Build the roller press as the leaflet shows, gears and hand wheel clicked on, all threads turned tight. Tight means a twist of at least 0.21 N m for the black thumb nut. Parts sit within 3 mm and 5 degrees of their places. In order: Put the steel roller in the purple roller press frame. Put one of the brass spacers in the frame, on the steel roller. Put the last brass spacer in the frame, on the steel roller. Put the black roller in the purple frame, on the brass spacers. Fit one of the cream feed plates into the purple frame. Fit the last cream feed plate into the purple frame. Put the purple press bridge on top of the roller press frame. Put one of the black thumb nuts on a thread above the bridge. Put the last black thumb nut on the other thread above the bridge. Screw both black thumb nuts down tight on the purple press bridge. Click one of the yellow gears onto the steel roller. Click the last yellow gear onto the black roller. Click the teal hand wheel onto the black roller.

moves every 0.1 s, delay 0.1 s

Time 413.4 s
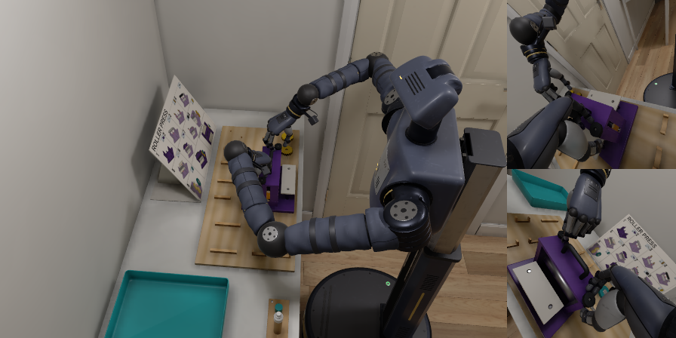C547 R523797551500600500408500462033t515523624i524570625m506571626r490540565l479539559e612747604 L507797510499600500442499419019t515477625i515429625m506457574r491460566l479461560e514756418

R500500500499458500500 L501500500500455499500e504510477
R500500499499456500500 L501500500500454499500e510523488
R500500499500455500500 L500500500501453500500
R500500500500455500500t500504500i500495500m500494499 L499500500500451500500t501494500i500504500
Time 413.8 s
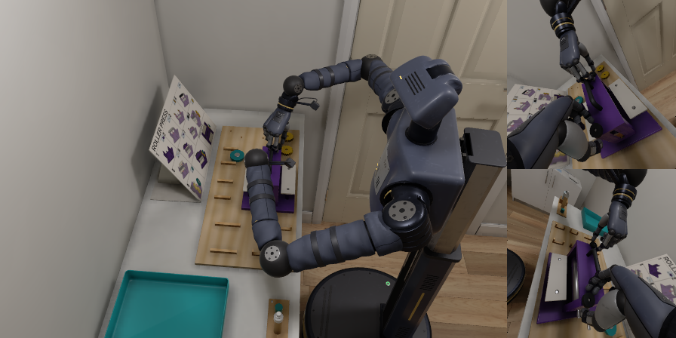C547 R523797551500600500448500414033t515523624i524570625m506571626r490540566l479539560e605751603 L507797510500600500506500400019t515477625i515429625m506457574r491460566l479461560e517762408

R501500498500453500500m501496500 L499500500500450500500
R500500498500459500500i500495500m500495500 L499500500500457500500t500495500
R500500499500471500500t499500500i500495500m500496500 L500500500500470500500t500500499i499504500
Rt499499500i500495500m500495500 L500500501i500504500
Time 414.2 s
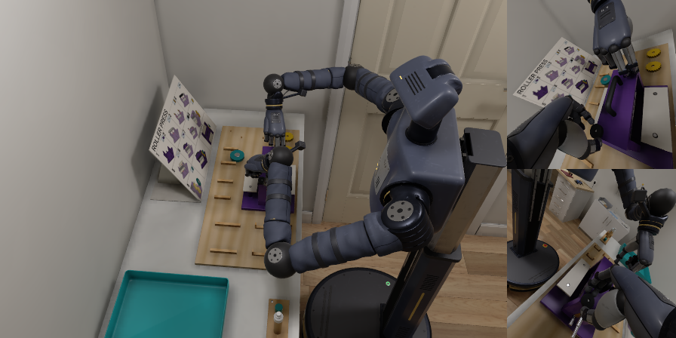C547 R523797551500600499512499401025t516525624i524565625m506564625r490540566l479539560e590757597 L507797510500600501569501428014t514474625i516432625m506457574r491460566l479461560e519768413

R501500500501504500500i500495500m500495500 L501500501499504500500i500504500
R501500501501521500500t500505499i499498499m500499499r500500499e518493509 L500500500499522500500i500504500
R500501501501537500500t501512498i499496498m500497498r500500498l500500498 L500501500499538500500t501500500i500504500
R500501501500545500500t502518495i498494497m500493496r500500497 L500500500500547500500t501496500i501504499
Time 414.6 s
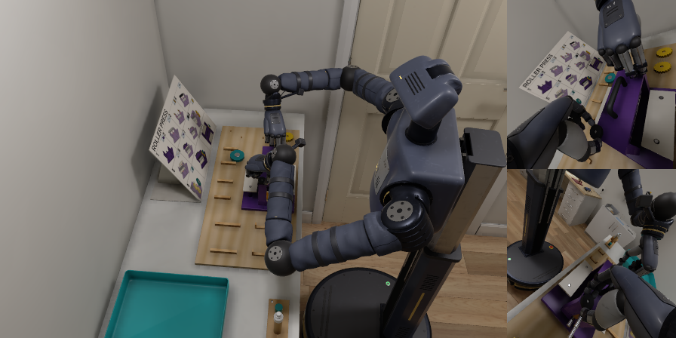C547 R523797551500600500509500400022t514524624i524561626m506561626r490540566l479539560e591756598 L507797510500600500567500425013t515475624i515436626m506457574r491460566l479461560e519768413

R501500501500546500500t502516496i499492498r500500497l501500497 L500500500500549500500t501489498i502510497m500500497r499500498l500500498
R501500501500545500500t503516496i499491498m499491497r500500497 L500500499500548500500t501483496i503516495r500500497
R501500500500544500500m499490496r500500497l501501498 L500500499500546500500i502517494m500500497r500500497l501500497
R501500500500543500500i498491497r500500497l500500498 L500499500500545499500t500485496m500500497r500500497
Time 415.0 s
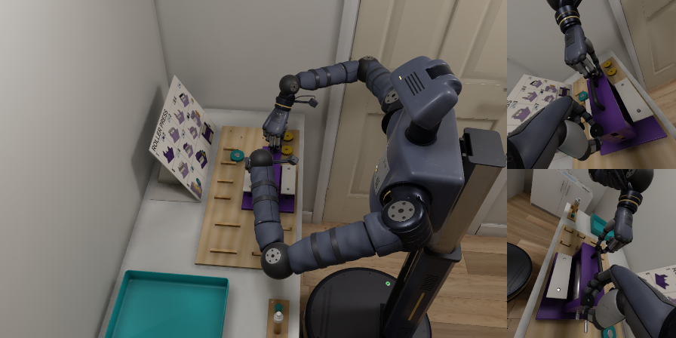C547 R522797551500600500445500416020t514528624i524562625m506562625r491540562l479539557e606750603 L507797510499600500501500400011t516473624i516436626m506456572r490460564l479461558e516762409

R501500500500542500500r500500497l500500498 L500499499500545499500m500500497r500500497l501499497
R502500500500542500500e508505499 L500499499500545500500i503517494m500500497r500500497
R502500499500544501500i498490497m500491496r500501497l500501498e500520494 L500500499500547500500t499487496m500500497r500500497l500500498
R502500499500545501500t502512497i499492497m500492497r500501498l500500498 L500499499499547500500t499489497i502514496l500500498
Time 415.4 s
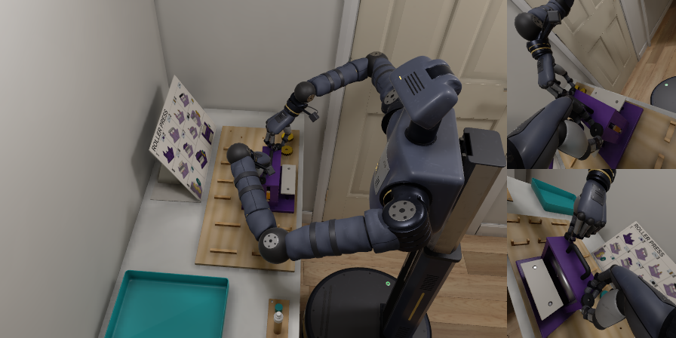C547 R522797551501600500406501465020t514528624i524562626m506562625r491540559l479540554e612748604 L507797510499600500438500421010t516472624i515435626m506456568r490460560l479460555e515759420

R501500500500537500500t501504499i500497499m500497499r499500500l501500500 L500499498499538500500t500496499i501506499m500500501r500500501l501500500
R501500499500525500500t500499500i500501500m499500500r500499502l500500501 L500499498499525500500t500501500i500499500l500500501e503487525
R501500499501506500500t500498500i499502500m500502500 L499499498499506500500t500502500i500499500e498488505
R501500499501489500500t500497500i499503500m500503500l500500501 L499500499499488500500t500504500i500498499l500500501
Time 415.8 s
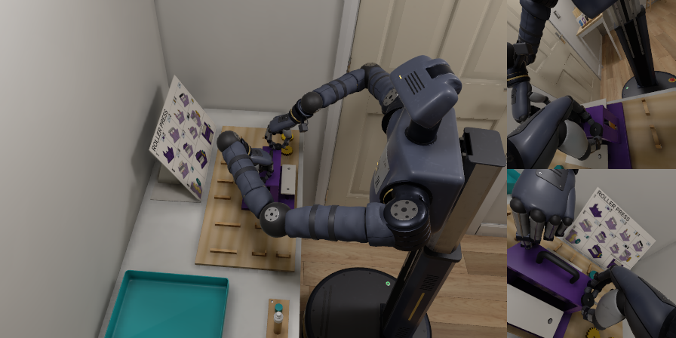C547 R522797551500600499402500518022t514527624i525563625m506563625r490540559l479540553e607758601 L507797510500600501406500466012t516472624i515433626m506456568r491460560l479460554e516753435

R501500499500472500500t500496500i500504500m500504500 L500500499500471500500t500504500i500498499
R501500499500460500500t501497500i500506500m500507500r500500502l501499502 L500500499500458500500t500502500
R500499499500457500500t501499500r500501504l500499504 L500500498500453500500i500498500
R499499500500458500500i500502500 L501499499501455500500m500500501r500500501l500500501
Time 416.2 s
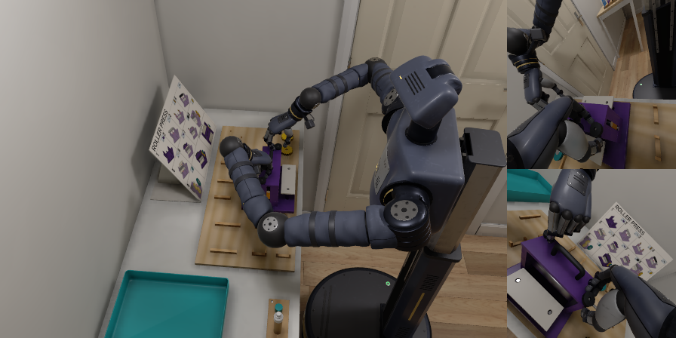C547 R523797551501600500402501481030t514523624i524568626m506568626r491539560l479540555e612752603 L506797510499600500426499433017t516476624i515431625m506456568r491460561l479460555e515755424

R499499501499458501500m501500500r499501503l500500503 L501500500501456500500
R500499500499458501500r499500502 L501500501500455499500m500500502r500500502l500500502e506515476
R500500500500457500500r500500502 L501501500500454499500t499501500m500500502r500500502e510523486
R500500500500456500500l500500501 L500500500501453500500m500500502r499500503l500501502
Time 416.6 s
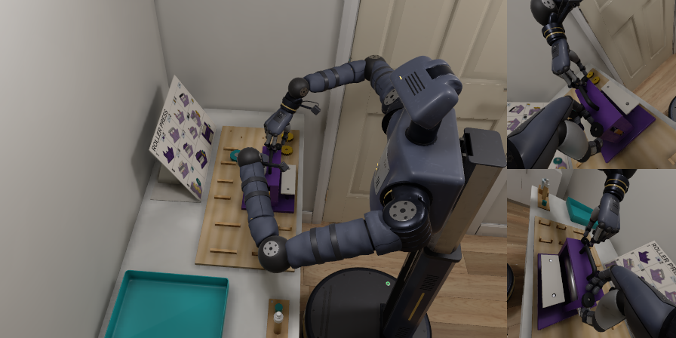C547 R523797551500600500432500426033t515523624i524571626m506571625r490540564l479539559e609751603 L507797510499600500485500401018t516476624i515429625m506456569r491460562l479460556e516760410

R500500499500455500500t500504501i500494500m500495500r500500501 L499500500500452500500t499497500i500505500m500500504r499500503l500501503
R501500498500453500500m500496500e461512488 L499500500500451500500
R500500499500457500500t500504500i500494500m500495500 L499500500500455500500i500505500
R500499499500469500500t500506500i500494500m500495500 L500500500500466500500t500502500i500505500
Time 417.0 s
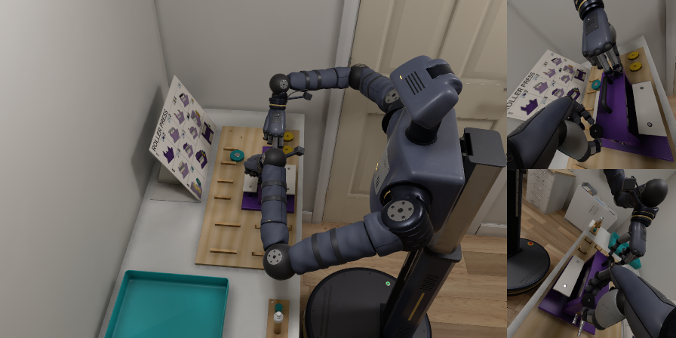C547 R523797551500600500494500400026t515526625i524566626m507566625r490540566l478539560e595757599 L507797510500600500554500416015t515474624i515432625m506457573r490460565l478461559e518766410

R500500500500484500500t500501500i500494500m500498500 L500500501500482500500i500505500
R500500500501501500500i500494500m500501500 L501500501499501500500i501505500
R500501500501518500500t499507498i499497499m500497499 L501500499499519500500t502495500i501504499
R501501500500534500500t500514496i498495497m500493497r500500498l501500498 L500500499499536500500t502488498i502510496m500500497r500499498l501499498
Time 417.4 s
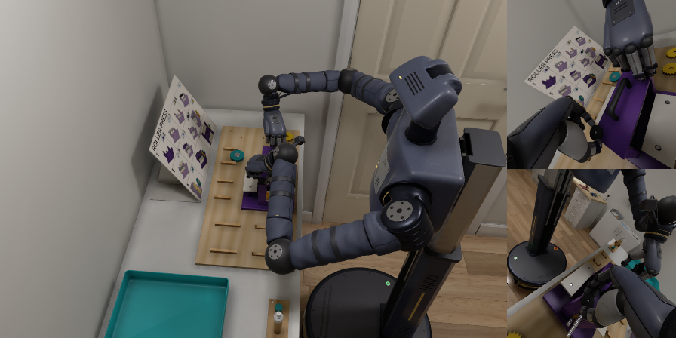C547 R523797551500600499523499403022t516526625i525562626m506564626r490540566l478539560e588759596 L507797510500600501577501436015t514476624i515436626m506457574r490460566l478461560e520768415

R500500500500543500500t502519494i498492496m499490496r500500497 L500501499499546500500t501483496i502516494r500500497
R500500500500545500500t503519494r500500497l501501497 L500500500500549500500i502516494m500500497l501499497
R500500500500545500500t503518495r500500497 L500499499501548500500m500500497r500500497
R500499500500544500500i498491497r500500497l501500498 L500500499501547500500m500500497r500500497l501500498
